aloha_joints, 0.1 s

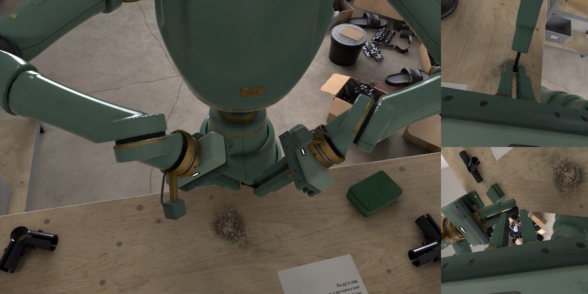R joints 94 51 -93 108 133 -59 69, 454 -92 166, -1 70 -71, -14 -71 -69, 19. L joints 74 28 -76 102 -106 60 -41, 454 -54 136, 1 -75 -66, -100 -1 -1, 8. Torso joints 367. Camera 832 -185 759, -61 10 -79, 16 99 -1
[1.288, 0.487, -1.320, 1.773, -1.854, 1.050, -0.720, 0.08, 1.635, 0.884, -1.631, 1.884, 2.320, -1.025, 1.204, 0.17, 0.367]

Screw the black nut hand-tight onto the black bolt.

[1.287, 0.486, -1.320, 1.771, -1.853, 1.050, -0.721, 0.00, 1.543, 0.884, -1.515, 1.884, 2.275, -1.090, 0.752, 0.17, 0.367]
